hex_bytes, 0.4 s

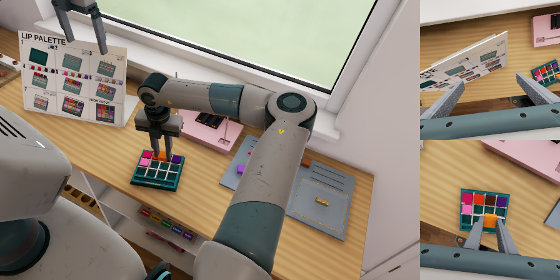R -110 716 554, 1 100 -1, 98 -1 -19, 28. L -370 496 820, 0 100 0, 89 0 -45, 128. Base. Camera 813, 4 76 65, 100 -6 0

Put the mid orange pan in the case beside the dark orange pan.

81B6EE99D8007FB7C7FF27FE7FB801800800800000800800800
